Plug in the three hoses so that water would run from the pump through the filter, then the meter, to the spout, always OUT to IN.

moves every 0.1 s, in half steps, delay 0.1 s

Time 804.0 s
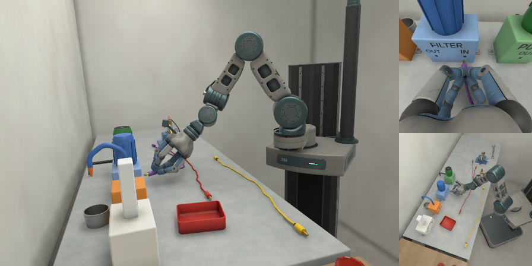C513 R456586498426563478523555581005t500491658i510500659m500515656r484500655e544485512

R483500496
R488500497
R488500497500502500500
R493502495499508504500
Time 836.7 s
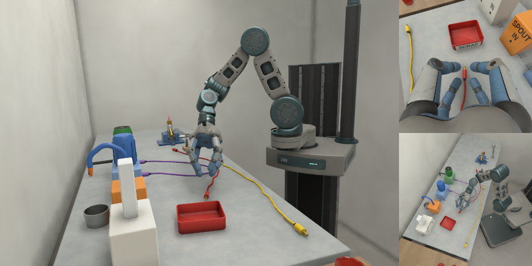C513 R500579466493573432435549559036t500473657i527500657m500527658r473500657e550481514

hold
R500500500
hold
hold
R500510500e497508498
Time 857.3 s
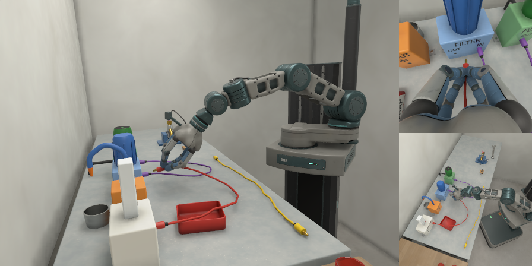C513 R468578482432573495546548575006t500491658i511500659m500516657r485500658e579511505

R502530494496472517500e490482518
R490526493497476512500e479500513
R481520492498486506500e477508501
R481512492499494502500e480506494
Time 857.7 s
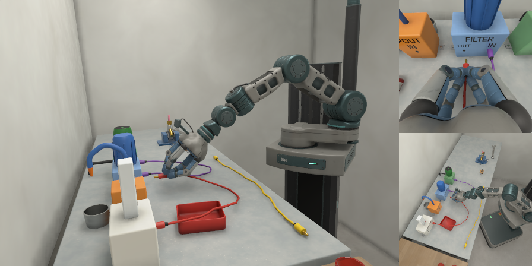C513 R469584480426563479523555580006t500491658i511500659m500516657r485500658e577507508

R486506495e486502493
R493504500500498500500e488502497
R496502499e491498496
Re493494495
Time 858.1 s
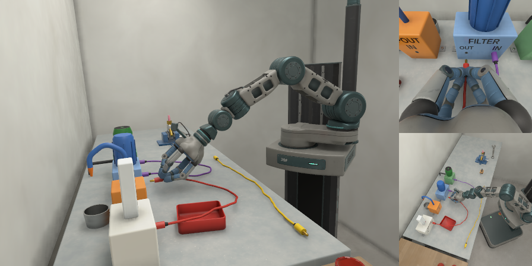C513 R466586479426563477522555581006t500491658i511500659m500516657r485500658e574507507

hold
hold
hold
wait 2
R490502500
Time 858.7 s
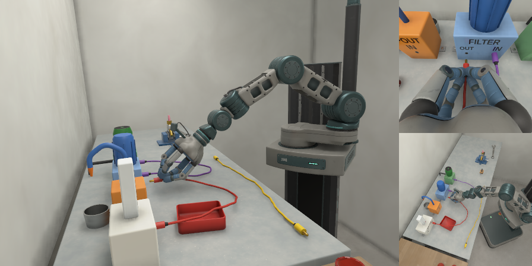C513 R466586479426563477522555581006t500491658i511500659m500516657r485500658e574506506

R481504496
R479504495499500502500e481500489
R482502495
R483500496
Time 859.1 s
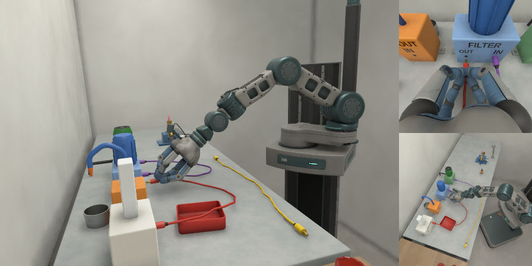C513 R463586478426563477521555581006t500491658i511500659m500516657r485500658e572507505

R483500496e484498491
R485500497
R482500495499500502500
R480498494498500506500e486502493
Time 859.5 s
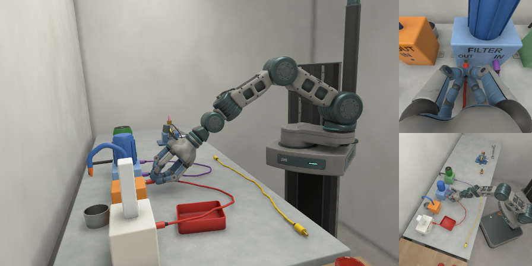C513 R459587477426563477521555580006t500491658i511500659m500516657r485500658e568507503

R475496495497500508500e480504494
R468498493498500506500t500508496i488500493m500492496r510500495e477504491
R467496492i487500493m500491496r511500495e475506490
R461494493t500507496i489500494m500493497r509500496
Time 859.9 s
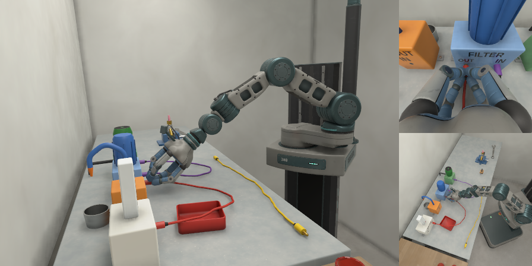C513 R456586476424560476520557580006t500491658i510500658m500516656r485500657e564507501

R460496492499500504500
R464498492
R464498492t500506497
R463498494m500493498
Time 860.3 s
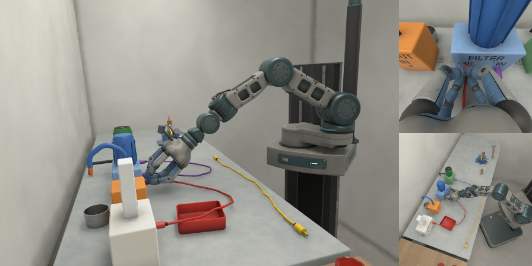C513 R455586476425561476520556580007t500491658i510500658m500517656r485500656e563508501

R466498493
R475498497
R488498499r509500497
R497498501
R503500502i489500495
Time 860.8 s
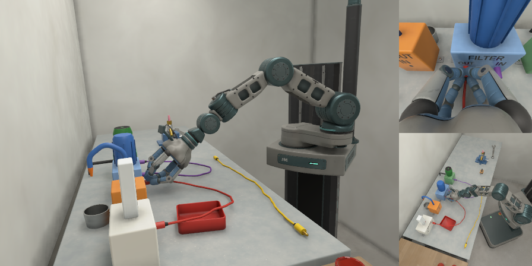C513 R456586476424560476519557580007t500491658i510500658m500517657r485500657e564507501

R505500503
R505500503
R505500503
hold
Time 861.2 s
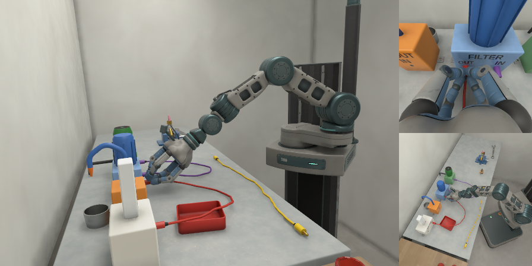C513 R456586476423559476519557580007t500491658i510500659m500517657r485500658e565507502

Rt500508496i488500493m500492496r510500495
Ri487500493m500491496r511500495
Rt500509495i486500492m500490495r512500494
Rt500510495i485500491m500489494r513500493
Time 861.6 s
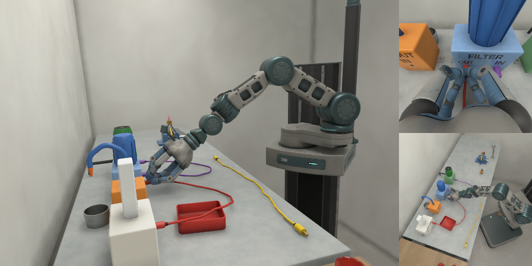C513 R456586476423559476518557580006t500491658i510500659m500516657r486500658e565507502

Rt500511494i483500490m500488493r514500492
R505498503t500508495i486500492m500489494r512500493
R507496505t500500498i496500496m500496498r504500497
R508492503t500490499i507500498m500503500r496500499
R509488504t500488500i511500499m500506501r493500500
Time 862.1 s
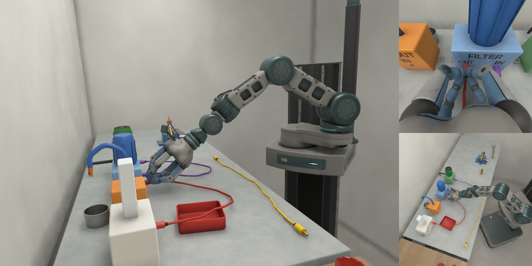C513 R457585476423559476518557580008t500488657i512500657m500515656r486500656e566506502

R509484504t500488501i512500500m500509502r490500501
R511482502500496500500t500489501i512500501m500510501r489500501e507478505
R522468500501490498500e512464508
R540450498501484498500e527448514
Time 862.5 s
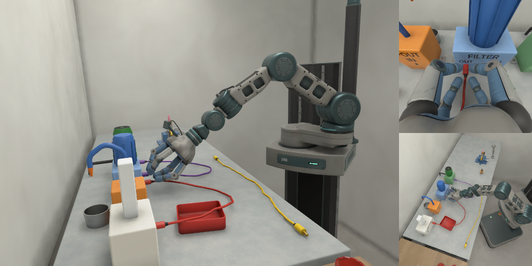C513 R460581477424559474516557581033t500474658i526500658m500526658r474500657e568501503

R558446489501476496500e535442517
R570458473501468496500e533450515
R574476456502462494500e525460510
R575490447502462497500
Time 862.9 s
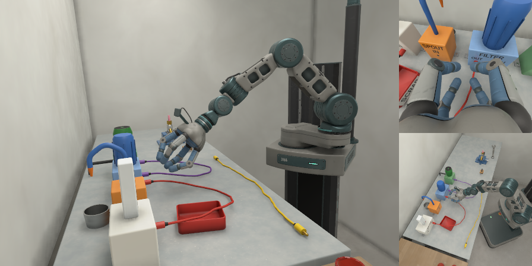C513 R474572472432561459501556583036t500472658i527500658m500527658r472500657e575491506

R574496442502462497500
R574498442502462494500
R574498442502460494500
R574498442502460497500
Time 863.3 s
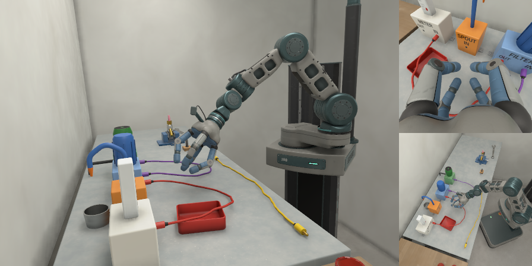C513 R490572460447564444480555581036t500472658i527500658m500527658r472500657e579488507

R574498442504462498500
R574498442505462496500
R573498439503462495500
R572498440502462497500e509504494
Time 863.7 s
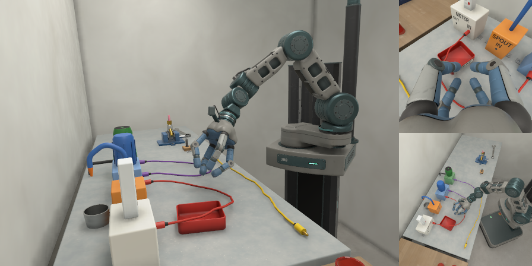C513 R504571449462566435462553576036t500472658i527500658m500527658r472500657e581487506

R574498442504462498500e510506492
R574498442504462498500e508504488
R572498440504462498500e504502483
R572498440504462498500e502504482
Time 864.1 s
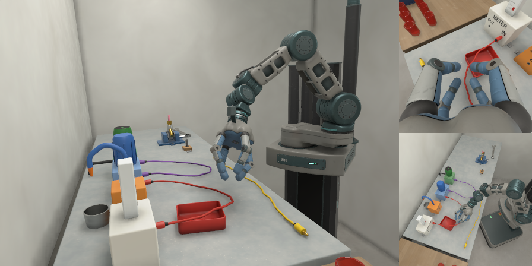C513 R522571435484569429441551563036t500472658i527500658m500527658r472500657e584488503

R573496443504462498500
R574498442503464499500
R572502440503464499500
R573506439504462501500
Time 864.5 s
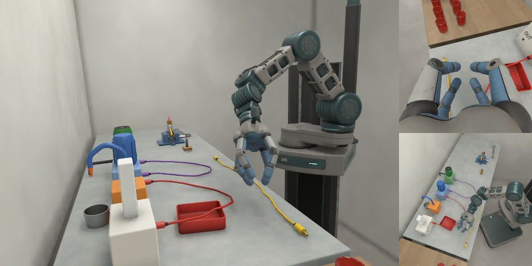C513 R538571423504571429427550546036t500472658i527500658m500527658r472500657e584488498

R569516445504464501500
R563532451504470501500
R548538462503478499500
R529528476500486500500
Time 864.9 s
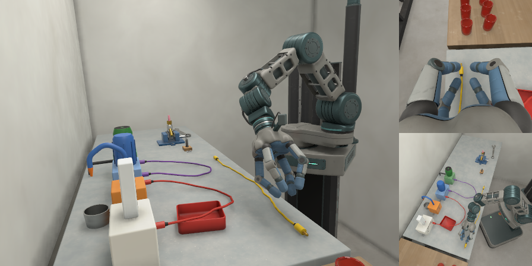C513 R552576413518573434418548531036t500472658i527500658m500527658r472500657e583491491

R512516489500492500500e496514492
R505508496e499510497
R503504499e500506500
R500502500
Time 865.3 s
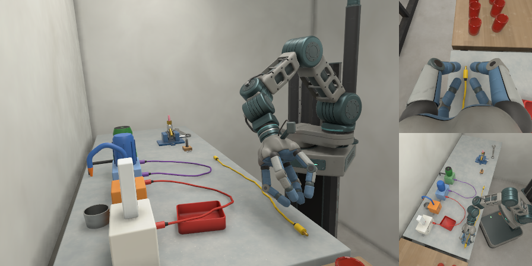C513 R554579412521573435417548528036t500472658i527500658m500527658r472500657e582493490

hold
hold
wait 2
R500510500
R500522500500502500500
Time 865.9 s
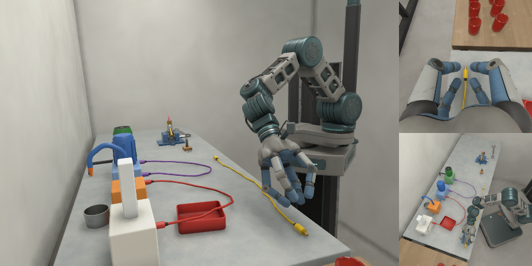C513 R554579412521573435417548528036t500472658i527500658m500527658r472500657e582494490

R501540498500504500500
R501552498500504500500
R500552500
R500544500500502500500t500506500i494500500m500495500r505500500
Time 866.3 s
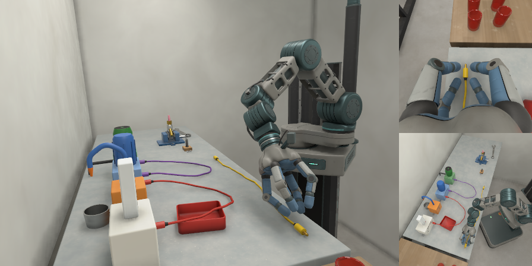C513 R554588411520573435418548529036t500472658i527500658m500527658r472500657e579497488

R499532502
R502522501t500506500i494500500m500495500r505500500
R500512500t500506500i494500500m500495500r505500500
R500508500t500506500i494500500m500496501r504500501
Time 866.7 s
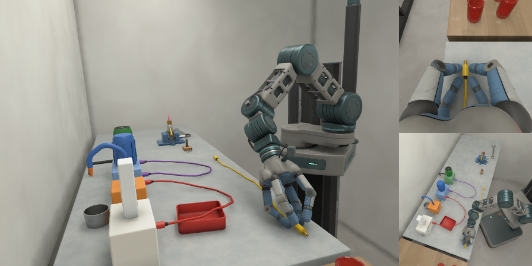C513 R554594412519573434418548530023t500479658i521500658m500521657r479500657e578499487

Rt500506500i494500500m500496501r503500501
R500504500t500506500i494500500m500497501r503500501
R500506500t500506500i494500500m500501501r498500501
Rt500506499i494500499m500502500
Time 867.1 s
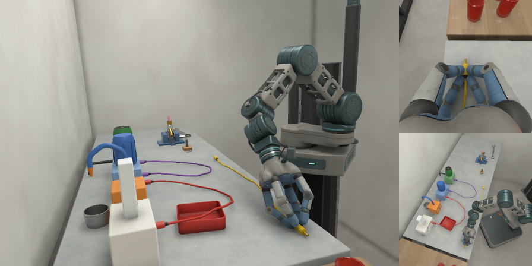C513 R554594412519573434418548530010t500487658i514500658m500516658r484500657e578500487

R501506498t500506499i494500499
Rt500506499i494500499
Rt500501500i493500500
Rt500501499i492500499
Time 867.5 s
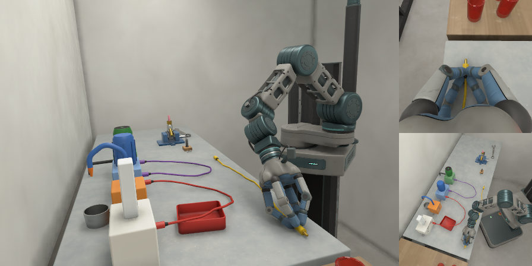C513 R554594411519573434418548530007t500490659i512500659m500516657r484500657e577500487

Rt500508496i489500494m500493497r507500497
Ri489500493
Rt500509496
hold
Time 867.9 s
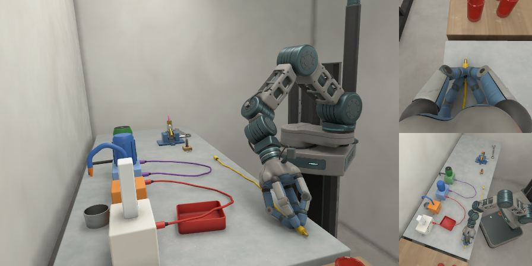C513 R554594411519573434418548530006t500491659i511500659m500516657r484500656e577500487

hold
R500496500
R500486500
R497468498500504500500
R494454498500506500500
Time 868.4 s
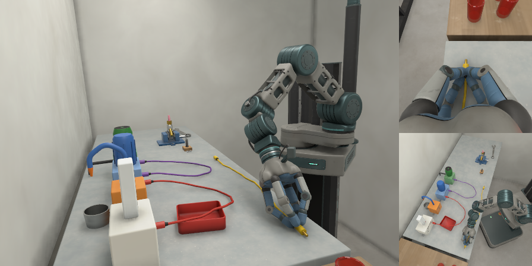C513 R554593411519573434418548530006t500491658i510500659m500516657r484500656e579498488

R491450496500512500500
R486456495500516500500e528482512
R489466495500514500500
R491478499500510500500
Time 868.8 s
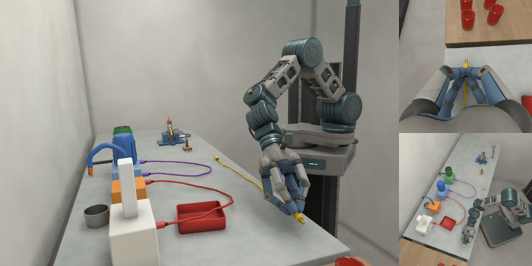C513 R551583411513573433421548538006t500491658i510500659m500516657r484500656e584494490

R494490498
hold
hold
hold
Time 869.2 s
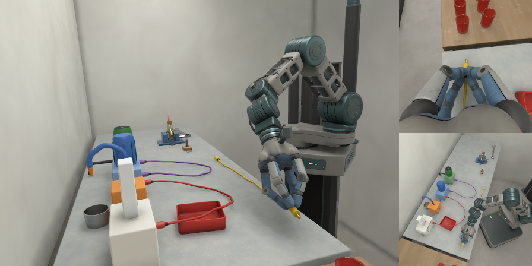C513 R551581410511573433422548540006t500491658i510500659m500516657r484500656e585493490

R494496498500504500500
R486492495500510500500
R475484490498520499500
R466478486497528501500
R457476485499534502500
